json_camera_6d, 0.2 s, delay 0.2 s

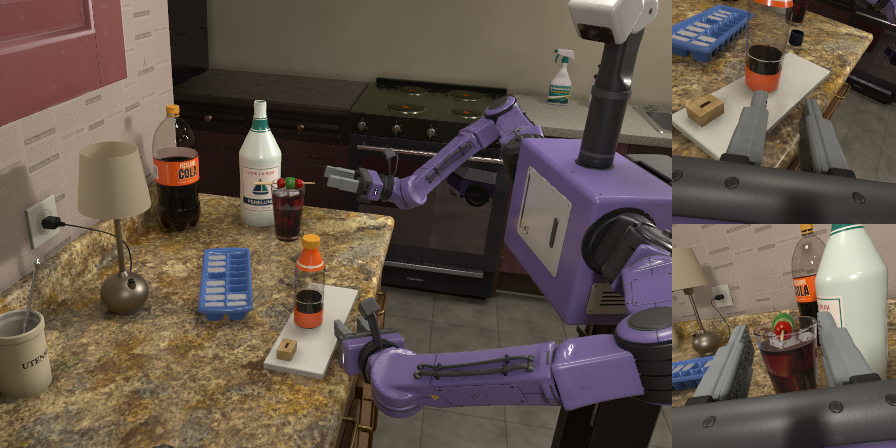R -12 -118 1546, -96 -18 -22, -12 -42 90, 57. L 24 177 1055, -31 -21 93, 95 -8 29, 30. Base. Camera 701, 5 -91 -42
{"right": {"position": [-0.012, -0.118, 1.546], "rotation": [0.251, -0.891, -0.377, -0.124, -0.416, 0.901], "gripper": 0.057}, "left": {"position": [0.024, 0.177, 1.055], "rotation": [-0.016, -0.974, -0.226, 0.952, -0.084, 0.295], "gripper": 0.030}, "base": [0.000, 0.000, 0.000]}

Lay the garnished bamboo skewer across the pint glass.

{"right": {"position": [0.018, -0.139, 1.552], "rotation": [0.252, -0.891, -0.377, -0.126, -0.416, 0.900], "gripper": 0.060}, "left": {"position": [0.025, 0.177, 1.054], "rotation": [-0.017, -0.974, -0.226, 0.952, -0.085, 0.295], "gripper": 0.030}, "base": [0.000, 0.000, 0.000]}
